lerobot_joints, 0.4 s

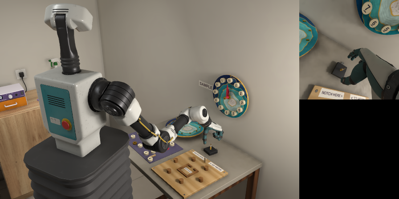R joints 31 7 63 -14 -62 35, 600 -346 880, 0 0 -100, 83 -55 0, 73, tips 15 3 124, 24 91 125, 6 91 125, -10 40 66, -22 39 60. Torso joints 440. Base. Camera -708 -746 1729, 78 47 -41, 50 -87 -4
{"j1.pos": 30.9, "j2.pos": 7.0, "j3.pos": 63.0, "j4.pos": -14.1, "j5.pos": -62.3, "j6.pos": 34.7, "grip.pos": 76, "thumb_x.pos": 14.9, "thumb_y.pos": 3.1, "thumb_z.pos": 124.4, "index_x.pos": 23.8, "index_y.pos": 90.8, "index_z.pos": 125.4, "middle_x.pos": 6.2, "middle_y.pos": 90.6, "middle_z.pos": 125.4, "ring_x.pos": -10.1, "ring_y.pos": 40.3, "ring_z.pos": 66.0, "little_x.pos": -21.6, "little_y.pos": 39.1, "little_z.pos": 60.2, "t1.pos": 439.5, "forward.pos": 0.0, "left.pos": 0.0, "turn_left.pos": 0.0}

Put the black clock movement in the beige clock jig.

{"j1.pos": 30.8, "j2.pos": 6.7, "j3.pos": 61.4, "j4.pos": -14.6, "j5.pos": -60.7, "j6.pos": 35.2, "grip.pos": 76, "thumb_x.pos": 15.0, "thumb_y.pos": 2.7, "thumb_z.pos": 124.4, "index_x.pos": 23.7, "index_y.pos": 90.9, "index_z.pos": 125.4, "middle_x.pos": 6.2, "middle_y.pos": 90.9, "middle_z.pos": 125.4, "ring_x.pos": -10.1, "ring_y.pos": 40.3, "ring_z.pos": 66.1, "little_x.pos": -21.3, "little_y.pos": 39.1, "little_z.pos": 60.3, "t1.pos": 439.5, "forward.pos": -0.1, "left.pos": 0.0, "turn_left.pos": 0.0}
